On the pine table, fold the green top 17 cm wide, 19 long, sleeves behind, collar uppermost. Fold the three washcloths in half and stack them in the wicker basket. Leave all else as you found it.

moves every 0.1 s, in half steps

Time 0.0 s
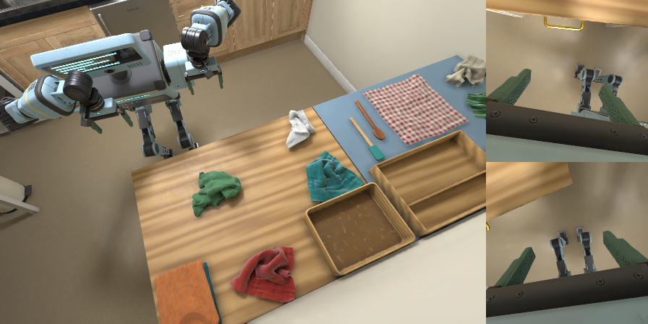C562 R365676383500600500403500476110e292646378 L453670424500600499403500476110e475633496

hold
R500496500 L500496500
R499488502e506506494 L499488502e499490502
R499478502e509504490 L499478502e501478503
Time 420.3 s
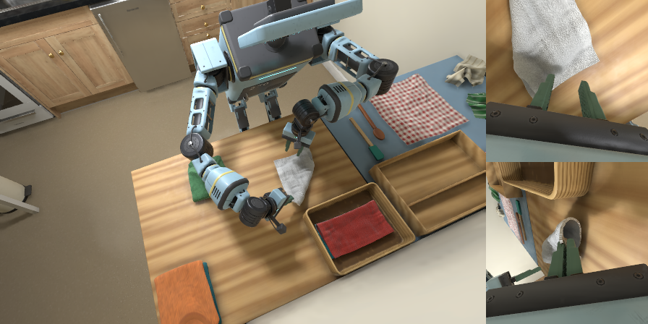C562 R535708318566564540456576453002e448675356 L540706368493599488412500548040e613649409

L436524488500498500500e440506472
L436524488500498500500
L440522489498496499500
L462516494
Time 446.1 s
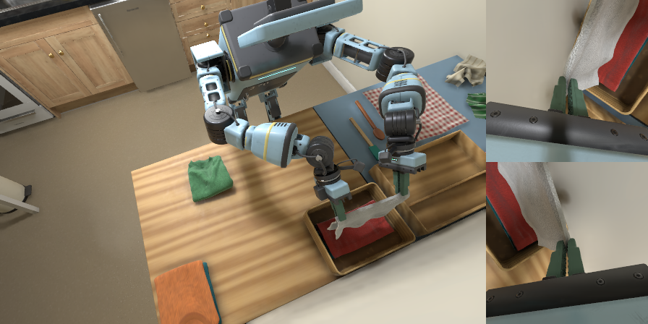C562 R564670288535567434516426434005e475643357 L611669306517566427464573558005e626645418

R522510444480502492500 L521512446480496490500
R519510445480504492500 L523508447480496490500
R519512445481504493500 L520512448481498493500
R518524453483502493500 L519526456485498494500
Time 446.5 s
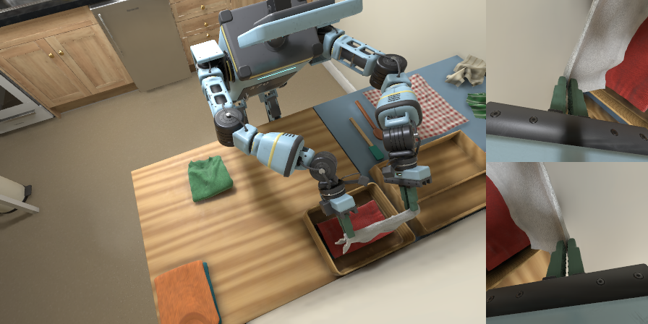C562 R569672276537555425510417445005e483648358 L615671294522554419468583547005e621649414

R514540465487502495500e528528505 L516540465489498496500
R510550469491502496500e525526508 L512548470491498496500
R509544471493500497500e529532507 L510546474491498496500
R505528483494500498500e518524503 L508528484
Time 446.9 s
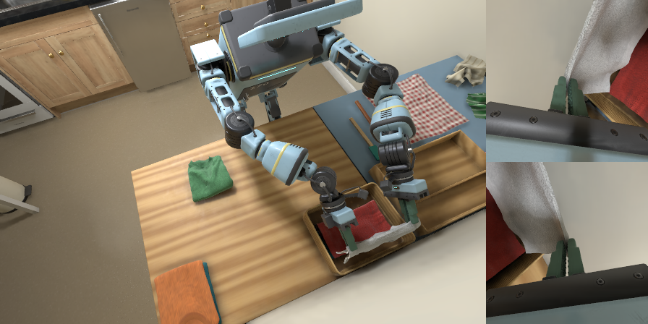C562 R571681269538548421508413451005e489654360 L618680287525548416470587540005e616656410

hold
R498498499
hold
hold
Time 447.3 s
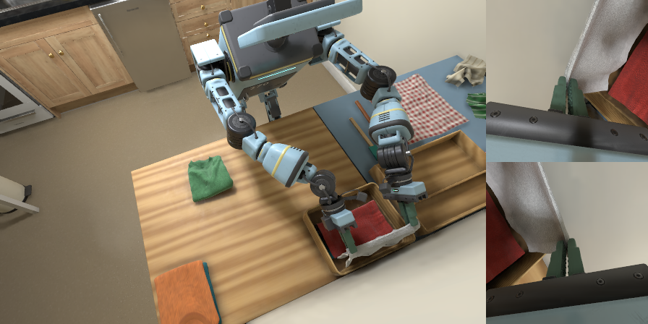C562 R572682269538547420507412452005e490655360 L619681286525547415470587539005e615657410

hold
hold
L500500500
hold
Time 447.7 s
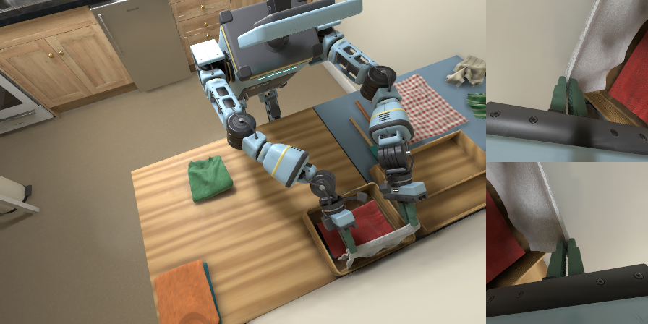C562 R572682269538547420507412452005e490655360 L619681286525547415470587539005e615657410

hold
hold
hold
hold
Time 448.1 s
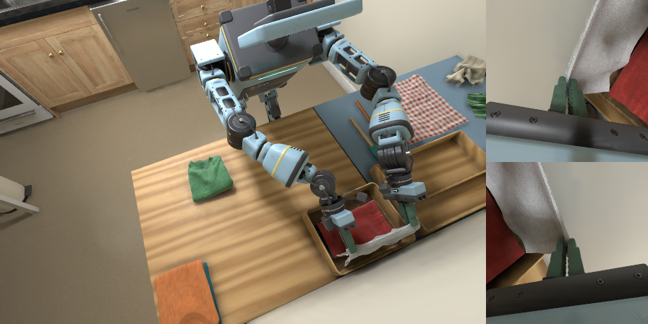C562 R572682269538547420507412452005e490655360 L619681286525547415470587539005e615657410

hold
hold
hold
hold
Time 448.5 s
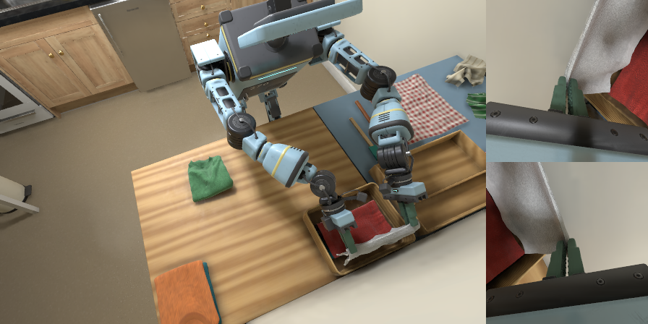C562 R572682269538547420507412452005e490655360 L619681286525547415470587539005e615657410

hold
hold
hold
hold
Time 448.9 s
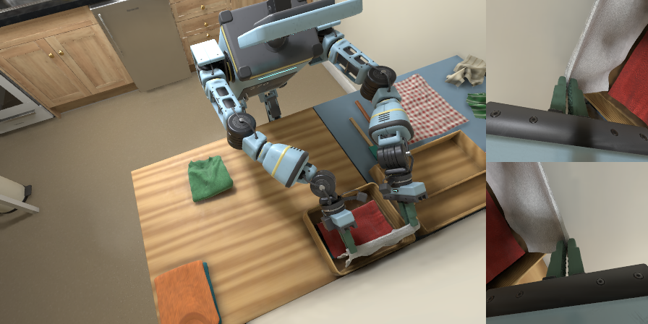C562 R572682269538547420507412452005e490655360 L619681286525547415470587539005e615657410

hold
hold
hold
hold
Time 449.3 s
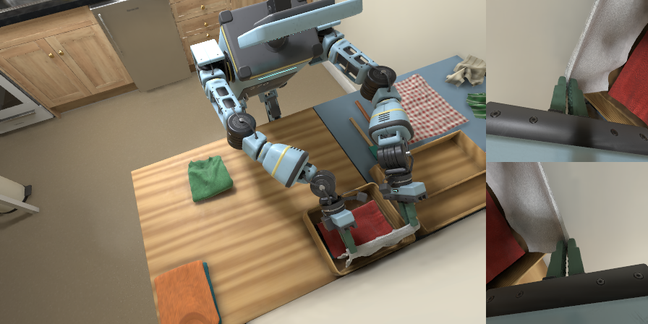C562 R572682269538547420507412452005e490655360 L619681286525547415470587539005e615657410

hold
R501510498 L503510499
R501520498 L503520497
R503526497 L503526497
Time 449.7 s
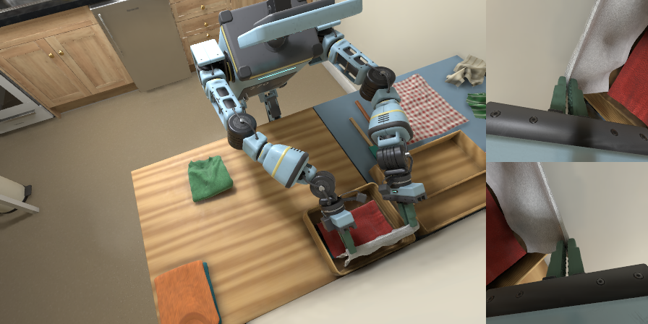C562 R572684269538547420507412452005e490657360 L619682286525547415470587539005e615658409

R503524499 L502524501
R495522513507500503500 L497522514507500503500
R489518528517498507500 L490518526515502506500
R487514534519498507500 L487514534519504507500
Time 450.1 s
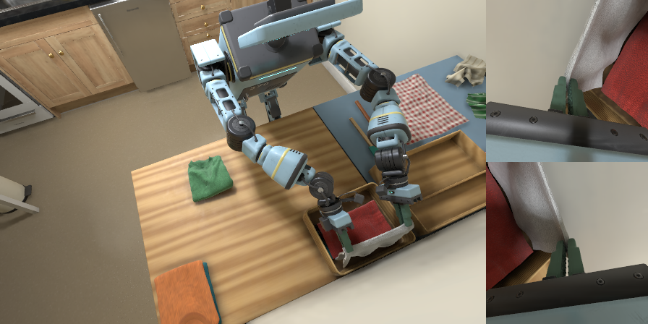C562 R571689270538550422509414449005e488658359 L618688288524550417469585543005e617659410

R487518534520498508500 L486516535520504508500e519486512
R487524534522498509500 L487522534522504509500e513488510
R485526533522496509500 L485526533522504509500e509496504
R487528534524496509500 L487530534524504509500e507500505
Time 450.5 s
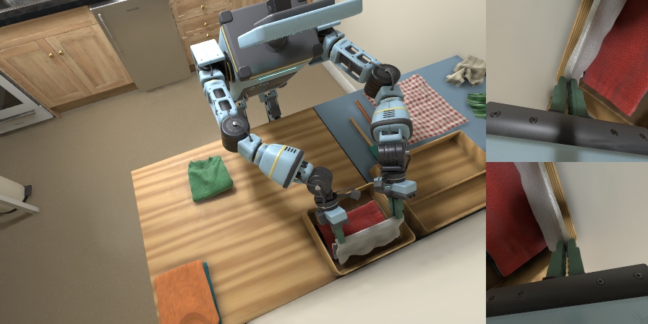C562 R568694278535565433516425435005e484657358 L615693296517565426465574557005e620657412

R487526534524498509500 L487528534524504509500e503496503
R489528534524498509500 L487528534522502509500e502498501
R487530534522498509500 L487530534522502509500
R486530531522496509500 L487530534522504509500
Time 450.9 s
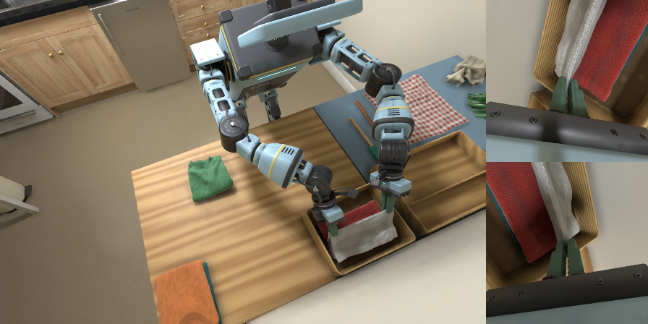C562 R565700285532578446521439424005e483657358 L612699303511578438462561570005e621657413

R486528531520496508500 L488528532522504509500
R488528530517498507500 L488526530517502507500
R489528528510500506500 L490524526511502504500
R491526524509500504500 L490526526509502504500
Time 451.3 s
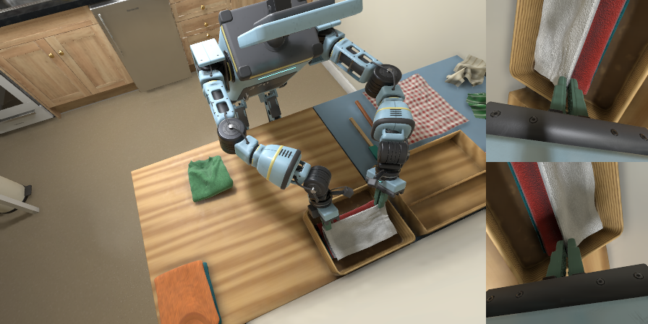C562 R563705291529585456525449418005e482659357 L610704309506585447461551577005e622659414

R491524522509498504500 L491524524509502504500
R494514515 L492516514
hold
L500500500
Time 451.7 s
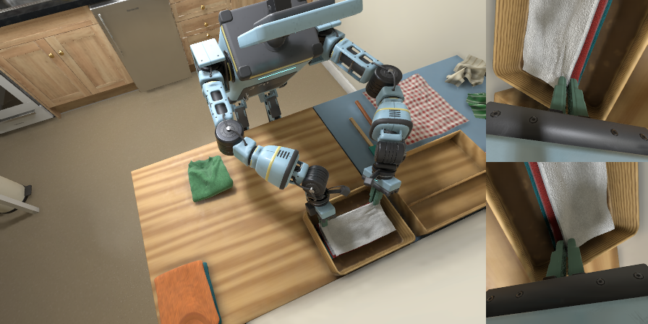C562 R562709295527588460527453416005e480660357 L609708313504587451461546580005e623660415

hold
R500500500
R500500500500500500511 L500500500500500500511
R499502502 L499500502
R499504504500500500513 L499502504500500500519
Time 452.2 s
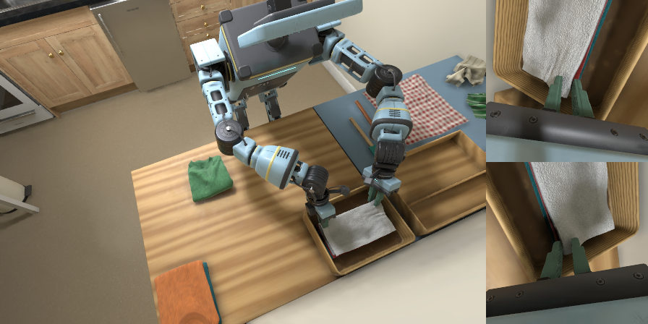C562 R562709295527588460527453416023e480660357 L609708313504587451461546580023e624660415

R498502506 L498502506
R498498506 L498498506
R497484503e494486498 L499484504
R499472502500500500504e498478499 L499472502499500502504
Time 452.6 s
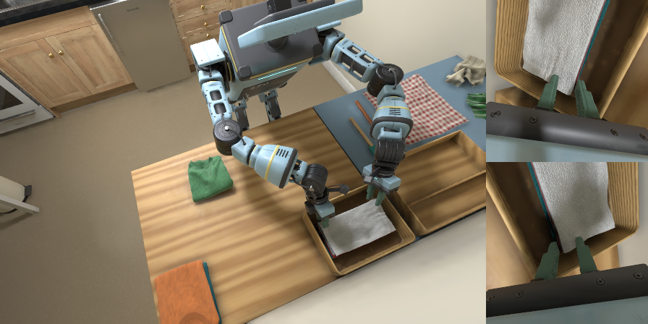C562 R561707296527587460527453416032e479659356 L608706314504587451461546580032e625660416

R499466502 L499466504
R499464502500500500504 L499464502500500500504
R499452497 L501452498
R498436493500500500504 L505438493500500500504e490464494
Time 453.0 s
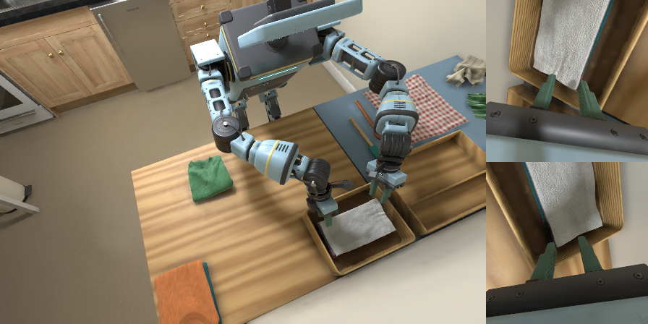C562 R561698296527587460527453416040e479655356 L608697314504587451461546580040e625656416

R498430493 L507430494
R497434492 L507434494
R498460495 L503460497
L501486498
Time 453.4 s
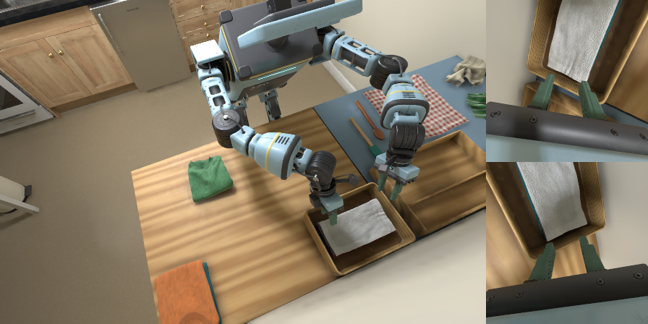C562 R560687295528587460527453416040e480649358 L609686313504587451461546580040e623649415

R501502498
hold
hold
R484492526506504500508 L495494530506496502507
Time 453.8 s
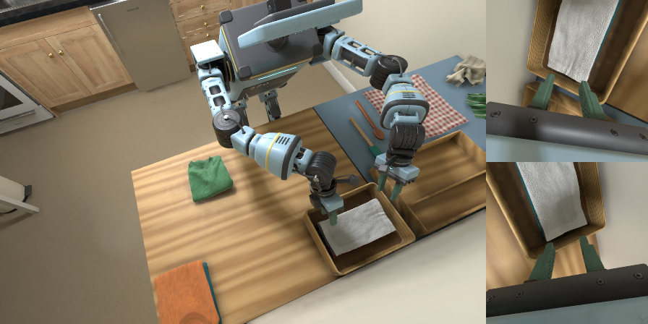C562 R560687295527588461527454416040e481649358 L609686313504587452461546580042e622649415

R469484552513508501515e449482489 L491486563510492506515
R460478564513510501500e441478492 L489478577510490508500
R459478566514510501509e446482494 L489480577512490509507
R460482564514510501500e448484497 L490484575512492509500
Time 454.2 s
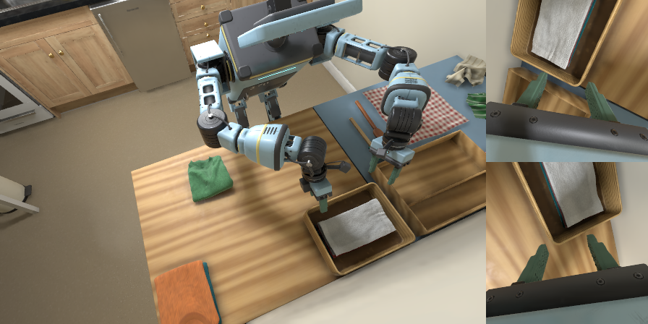C562 R553683307524591466522461410063e469645356 L607683328502591458454538580062e631647422

R461478562515510499507 L488480575512492509508
R460482564515508499500 L487482577512490509500
R462482565514508501505 L487482577512490509505e529482537
R466488566514512503500 L485488576514488508500
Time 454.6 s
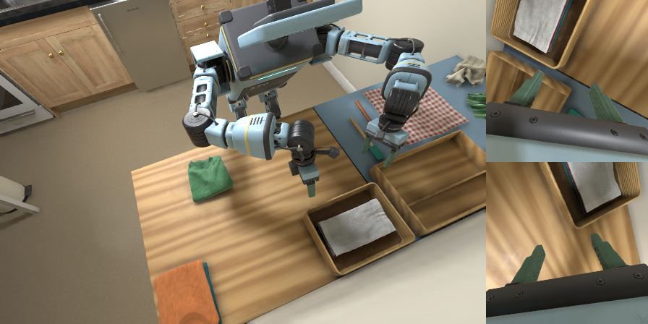C562 R544679322522594475515471405075e459643356 L604679345499594466445528579075e639644431

R469494569516516504505 L482494574514486508505
R469500569516516504500e471488504 L480500574512486507500
R469500569513516505505 L480500574512484507505
R469500569513516505500 L480498574514484508500
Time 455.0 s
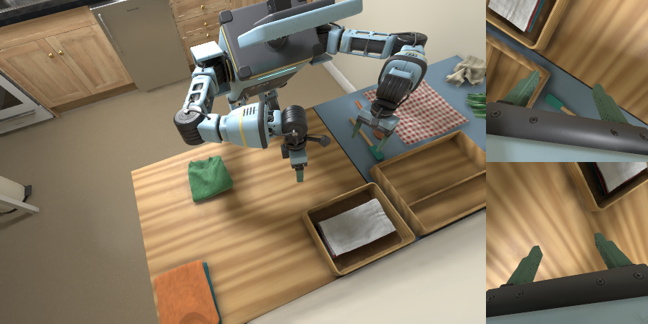C562 R537678337517597482503481402085e453641356 L600678361498597474435518574085e643643437

R471500570513516505505 L480498574514484508505
R471500570513516505500 L480500574512486507500e516492530
R473500564513514505500 L482500568513486505500
R482500540509508504500 L490500543
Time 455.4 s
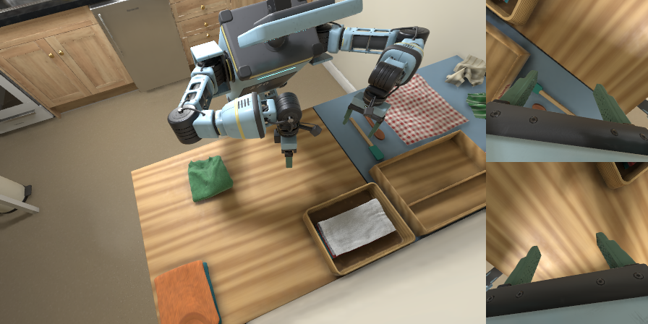C562 R531678350512599489493489401090e449640357 L596678376496598483427509568090e647642443

L495500513
hold
R500500500500500500500
hold
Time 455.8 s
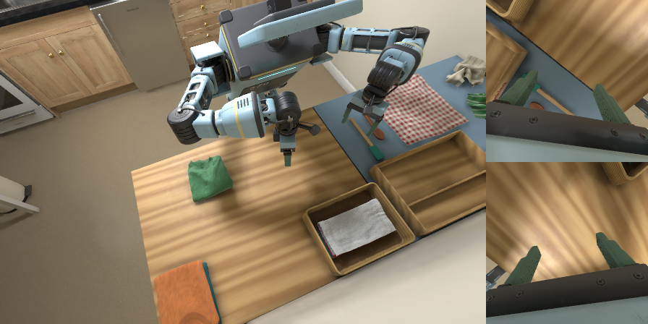C562 R531678351511599490493490401090e448640357 L596679377496598483427508568090e647642444

R500500500
L500500500
hold
hold
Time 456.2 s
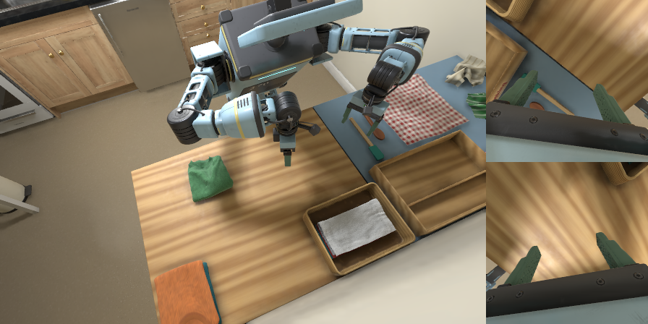C562 R531679351511599489493490401090e448640357 L596679377496598483427508568090e647642444

hold
hold
hold
hold
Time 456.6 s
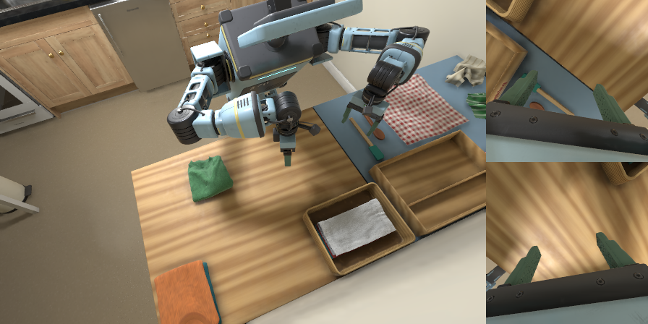C562 R531679351511599489493490401090e448640357 L596678377496598483427508568090e647642444

hold
hold
hold
hold
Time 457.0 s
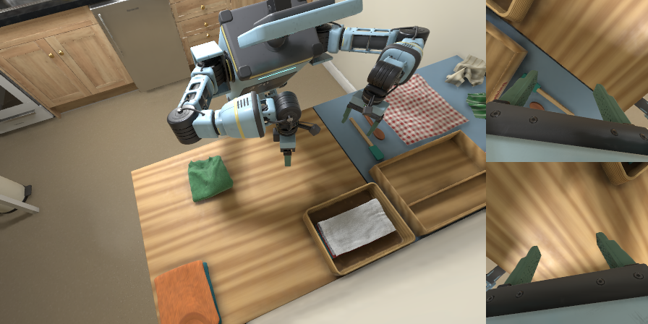C562 R531679351511599489493490401090e448640357 L596678377496598483427508568090e647642444

done
